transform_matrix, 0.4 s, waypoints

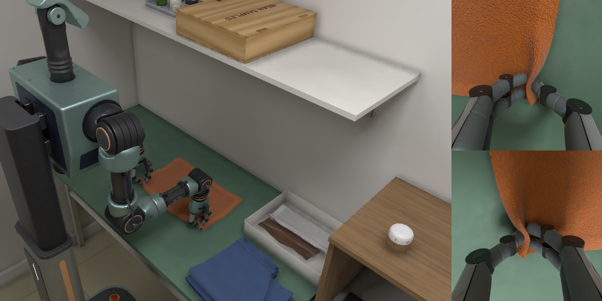R 401 -187 19, 6 7 -100, 100 0 6, 3, tips 0 -11 146, 12 8 147, -12 10 146. L 399 174 19, 6 -8 -100, -100 0 -6, 6, tips 0 14 146, 12 -8 147, -12 -10 146. Base. Camera -430 -1092 1243, 59 56 -58, 70 -71 4
right matrix: -0.003 0.998 0.056 0.401 0.997 -0.002 0.074 -0.187 0.074 0.056 -0.996 0.019; gripper: 0.003; thumb: 0.000 -0.011 0.146; index: 0.012 0.008 0.147; middle: -0.012 0.010 0.146
left matrix: -0.008 -0.998 0.058 0.399 -0.997 0.003 -0.079 0.174 0.079 -0.058 -0.995 0.019; gripper: 0.006; thumb: 0.000 0.014 0.146; index: 0.012 -0.008 0.147; middle: -0.012 -0.010 0.146
base: 0.000 0.000 0.000

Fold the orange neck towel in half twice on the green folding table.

right matrix: -0.002 0.999 0.053 0.401 0.997 -0.002 0.078 -0.187 0.078 0.053 -0.996 0.018; gripper: 0.000; thumb: 0.000 -0.009 0.146; index: 0.012 0.002 0.146; middle: -0.012 0.003 0.147
left matrix: -0.008 -0.998 0.056 0.399 -0.997 0.003 -0.079 0.175 0.078 -0.056 -0.995 0.018; gripper: 0.000; thumb: 0.000 0.012 0.145; index: 0.012 -0.001 0.147; middle: -0.012 -0.004 0.147
